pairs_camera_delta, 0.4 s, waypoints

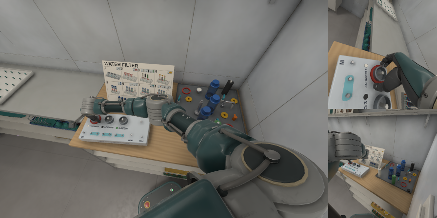R -408 51 753, 2 51 86, -83 -47 30, 63, tips 16 7 125, 23 84 126, 6 85 125, -10 43 56, -22 42 51. Base. Head -27 56. Camera 724, 0 -56 -83

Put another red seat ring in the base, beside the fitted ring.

position x=+49 y=-15 z=-39 rotation rx=+0.1 ry=+0.6 rz=+1.2 grip=+9 thumb thumb_x=-1 thumb_y=-4 thumb_z=+0 index index_x=+0 index_y=+5 index_z=+0 middle middle_x=+0 middle_y=+5 middle_z=+0 ring ring_x=+0 ring_y=-2 ring_z=+6 little little_x=+0 little_y=-2 little_z=+6 | base forward=+0 left=+0 turn_left=+0.0 | head pan=+0.1 tilt=+0.0
